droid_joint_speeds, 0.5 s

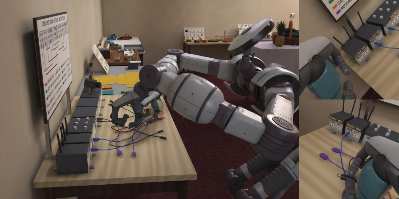R joints 133 47 -99 126 -122 52 -98, 666 12 100, -5 35 -93, 96 27 6, 0, tips 25 43 133, 27 68 135, 9 56 79. L joints 120 66 -63 99 84 -75 11, 783 381 232, 0 0 -100, -93 37 0, 6, tips 24 -39 133, 26 -77 135, 9 -54 93. Torso joints 289. Base. Camera 791 1507 702, -8 -95 -30, -100 9 0

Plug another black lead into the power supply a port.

[-0.03, -0.02, 0.04, 0.04, -0.41, 0.48, 0.70, 1.00, 0.001, 0.013, -0.007, 0.003, -0.013, -0.009, 0.000, 0.000, 0.000, -0.01, 0.00, 0.00, 0.00, 0.00, 0.01, 0.00, 0.95, 0.000, 0.000, 0.000, 0.000, 0.000, 0.000, 0.000, 0.000, 0.000, 0.004, 0.000, 0.000, 0.000]
